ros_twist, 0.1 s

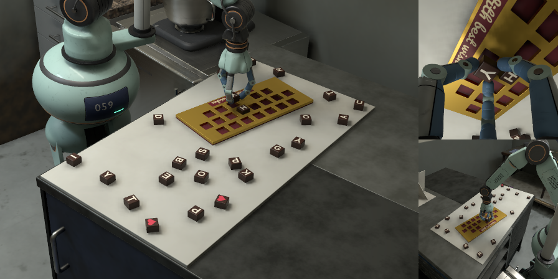R 385 268 975, -1 1 -100, 99 15 -1, 30, tips 0 -23 146, 19 12 146, -21 12 146. Base. Camera 1744 -714 1962, -69 46 -56, 54 84 3

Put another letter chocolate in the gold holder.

twist: {linear: {x: 0.000, y: 0.000, z: 0.000}, angular: {x: 0.00, y: 0.00, z: 0.00}}
gripper: {position: 0.015}
thumb: {thumb_x: 0.000, thumb_y: -0.017, thumb_z: 0.002}
index: {index_x: 0.000, index_y: 0.000, index_z: 0.000}
middle: {middle_x: 0.000, middle_y: 0.000, middle_z: 0.000}
cmd_vel: {linear: {x: 0.000, y: 0.000}, angular: {z: 0.00}}
